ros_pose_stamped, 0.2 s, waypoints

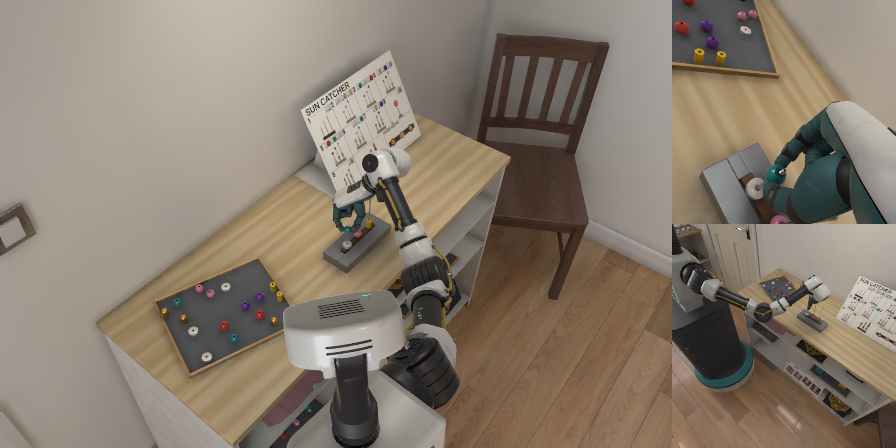R 522 -506 910, -9 11 -99, 78 63 0, 7, tips 16 31 124, 16 61 126, 7 45 62, -10 43 56, -22 42 51. Base. Camera -230 302 2063, 49 -50 -72, -71 -70 0
pose: {position: {x: 0.5221, y: -0.5065, z: 0.9098}, orientation: {x: -0.431, y: -0.900, z: -0.028, w: 0.063}}
gripper: {position: 0.0070}
thumb: {thumb_x: 0.0163, thumb_y: 0.0311, thumb_z: 0.1242}
index: {index_x: 0.0157, index_y: 0.0610, index_z: 0.1256}
middle: {middle_x: 0.0067, middle_y: 0.0453, middle_z: 0.0624}
ring: {ring_x: -0.0097, ring_y: 0.0427, ring_z: 0.0560}
little: {little_x: -0.0220, little_y: 0.0417, little_z: 0.0507}
base: {forward: 0.0000, left: 0.0000, turn_left: 0.000}

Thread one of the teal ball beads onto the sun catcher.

pose: {position: {x: 0.5214, y: -0.5071, z: 0.8847}, orientation: {x: -0.431, y: -0.900, z: -0.028, w: 0.063}}
gripper: {position: 0.0000}
thumb: {thumb_x: 0.0171, thumb_y: 0.0406, thumb_z: 0.1215}
index: {index_x: 0.0172, index_y: 0.0512, index_z: 0.1227}
middle: {middle_x: 0.0067, middle_y: 0.0453, middle_z: 0.0623}
ring: {ring_x: -0.0098, ring_y: 0.0428, ring_z: 0.0558}
little: {little_x: -0.0217, little_y: 0.0417, little_z: 0.0507}
base: {forward: 0.0001, left: 0.0000, turn_left: 0.000}
